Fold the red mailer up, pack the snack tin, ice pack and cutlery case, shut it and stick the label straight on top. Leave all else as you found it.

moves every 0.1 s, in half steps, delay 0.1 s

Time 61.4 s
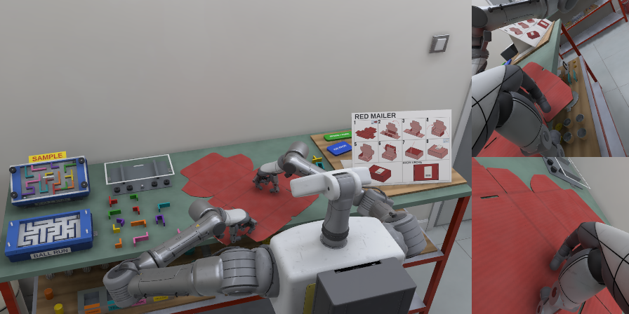C535 R537815648499600501408499540015t516529623i517574624m507547580r489544571e629786589 L513815582522597513417526450017t516472622i517426624m507453581r489457571e424783498

R502512499499520498500 L458502521500520500500
R503512497499518498500 L458502523500520500500
R503512497499518498500t500499499i499501501 L460502524500520500500t499503501
R503512497499518498500 L461502526501518498500t499504501
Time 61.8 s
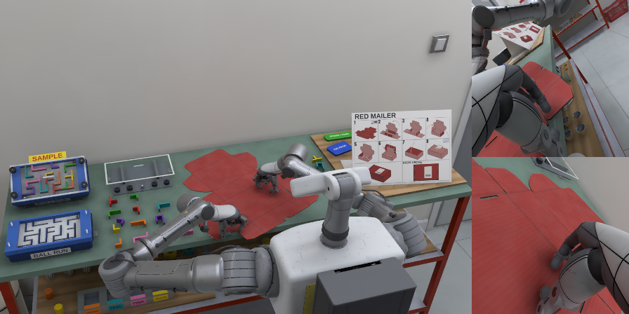C535 R537815649499600501415499553017t516529623i517576624m507547580r489544571e629788588 L503815586523597510411525462014t516469622i517426624m507453581r489457571e422776500

R503512497499518498500i500499501 L461502526501518498500t499505501
R503512497499518498500i500498501 L463502527500520500500
R503512497497520497500 L464502529500520500500t499506501
R503512497497520497500i500498501 L466502532500520500500t499506501
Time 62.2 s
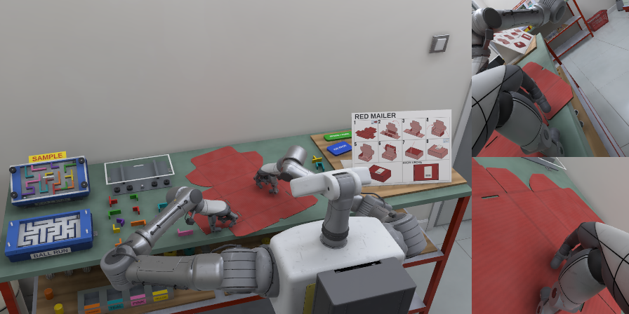C535 R537815649499600501423498564017t516528622i517576624m507547580r489544571e628790587 L495815592525597507407526474014t516470622i517426624m507453581r489457571e423774505

R503512497499518498500i500498501 L466502530500520500500t499506501
R503512497499518498500i500498501 L468502532500520500500
R503510497497518497500 L470502533500520500500t499506501
R503510497496518499500 L469504535500518500500
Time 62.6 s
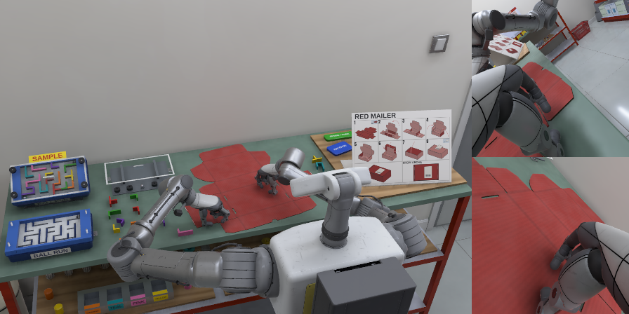C535 R537816649499600501433498574016t516528622i517574623m507547580r489544571e626792585 L488815598525597503404526488016t516472622i517426624m507453581r489457571e427774514

R503510497498518499500 L473504534500518500500
R503510497499512498500 L486502521
L496502507500504500500
Lt499504502
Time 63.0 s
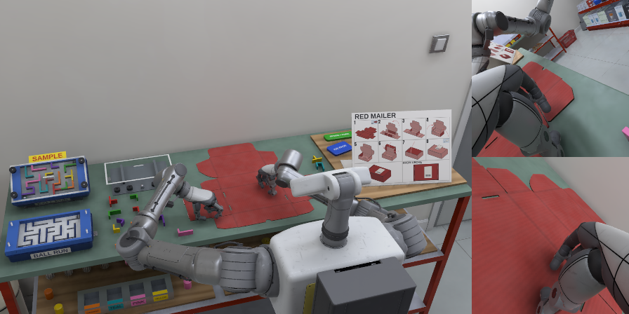C535 R537816649499600501442499582016t516528622i518573623m507547580r489544571e624794585 L482815605526597500403526499018t516473622i517426624m507453581r489457571e431773522

hold
R503504497 L502498499
R504474495 L513472498500496500500
R504442485500500500500 L527446501499490502500t500499500i500502500
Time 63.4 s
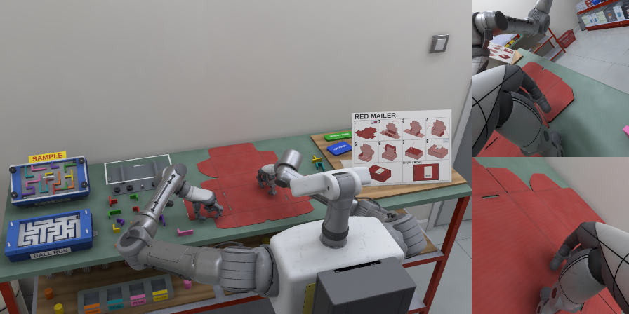C535 R537815648500600500443499582016t516528622i517574624m507547580r489544571e624794585 L482814605525597500403525499019t515475623i517426624m507453581r489457571e431772523

R508438450507506504500 L548454528498486506500t501493499i500505500
R516462415512510508500i500500499 L566478561497482510500i501505500e535482560
R521484400514512508500 L575492578496478513500t501493499i501505500
R518494395514514508500 L576494582498478514500t501494500i501505500
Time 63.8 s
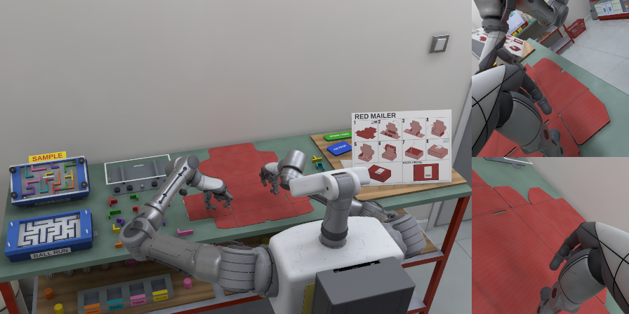C535 R539805636496600508447491584016t516528622i517574624m507547580r489544571e628796583 L493807614520598501403520487012t516470623i518430624m507453580r489457571e433768528

R515496392514514508500 L575496580499478512500t501494500i500505500
R515500392514514508500 L573496579499478512500t501494500i500505500
R515518406513512506500 L573496579500478515500t501494500i500505500
R510536428509508505500 L574496582500478515500t501494500i501506500
